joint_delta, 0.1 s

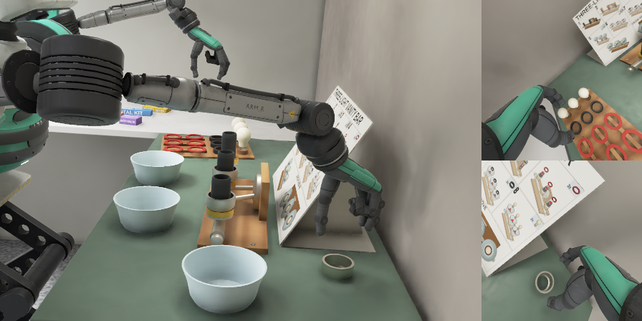R joints 120 28 -117 66 105 -42 10, 717 -127 96, 0 0 -100, 90 44 0, 77, tips 15 1 124, 24 93 125, 7 93 126, -10 40 66, -22 39 60. L joints 75 109 -49 87 112 -69 -22, 422 606 228, 0 0 -100, -100 6 0, 55, tips 15 -11 124, 23 -82 125, 7 -81 125, -10 -40 66, -21 -39 59. Torso joints 157. Base. Camera 534 -945 457, 0 95 -30, 100 2 6

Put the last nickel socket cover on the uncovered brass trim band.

R489488456517445548604501t500500500i500500500m500500500l501500500 L499499499500500501500501t500500500i500500500m500500500r500500500l500500499 B500500500
